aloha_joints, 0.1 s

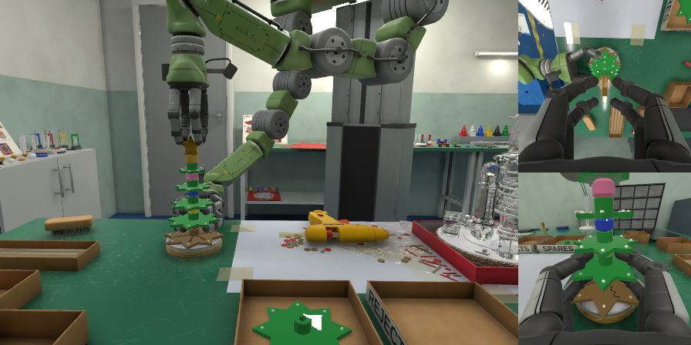R joints -1 -5 32 35 128 -62 -18, 595 -6 57, 66 75 -2, 75 -66 0, 30, tips 18 -23 147, 18 23 146, -18 23 146, -18 -23 146. L joints -21 31 50 31 122 145 8, 602 -1 228, 0 0 -100, 71 71 0, 19, tips 18 18 147, 18 -17 147, -18 -17 147, -18 17 147. Torso joints 713. Base. Camera 936 532 270, -69 -70 -18, -72 70 1
[-0.364, 0.536, 0.869, 0.542, 2.131, 2.533, 0.138, 0.15, 0.018, 0.018, 0.147, 0.018, -0.017, 0.147, -0.018, -0.017, 0.147, -0.018, 0.017, 0.147, -0.012, -0.090, 0.561, 0.616, 2.239, -1.080, -0.313, 0.24, 0.018, -0.023, 0.147, 0.018, 0.023, 0.146, -0.018, 0.023, 0.146, -0.018, -0.023, 0.146, 0.713, 0.000, 0.000, 0.000]

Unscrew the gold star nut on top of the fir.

[-0.365, 0.530, 0.853, 0.558, 2.143, 2.518, 0.149, 0.16, 0.018, 0.018, 0.147, 0.018, -0.017, 0.147, -0.018, -0.017, 0.147, -0.018, 0.018, 0.147, -0.024, -0.084, 0.564, 0.603, 2.193, -1.040, -0.311, 0.24, 0.018, -0.023, 0.147, 0.018, 0.023, 0.147, -0.018, 0.023, 0.147, -0.018, -0.023, 0.147, 0.713, 0.000, 0.000, 0.000]
